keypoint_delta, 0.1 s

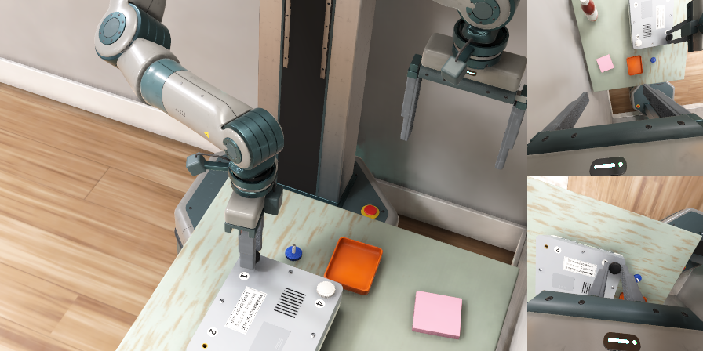R 0 1123 889, 0 100 0, 27 0 96, 29. L 289 881 900, 0 100 0, -91 0 40, 128. Camera 1212, 1 73 69, 100 -2 0

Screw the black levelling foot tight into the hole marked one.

R500500500529500486470500516 L500500500500500500500500500
